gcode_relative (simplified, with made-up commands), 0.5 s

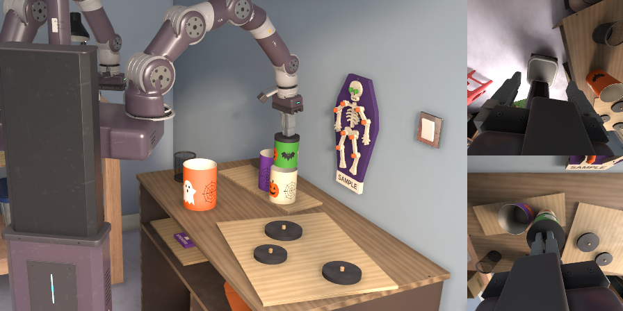R 404 -559 243, 9 -10 -99, -74 -67 0, 9. L 414 22 274, 0 0 -100, 0 -100 0, 94. Base. Camera -1471 -549 807, 94 8 -33, 10 -99 3

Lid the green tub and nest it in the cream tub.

T1 G91 G1 X-0.1 Y2.1 Z-64.9 A0.0 B0.0 C0.0 S0.3
